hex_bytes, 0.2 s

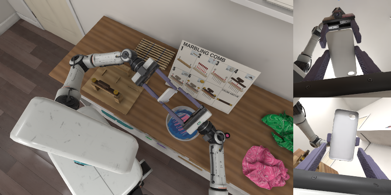R 114 692 292, -74 -30 60, 66 -49 57, 88. L 89 665 297, 66 0 -76, 66 -50 57, 69. Base. Camera 993, 0 92 39, 100 0 0

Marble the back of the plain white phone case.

7FF8008048008008005658008008008008008007B1800800800
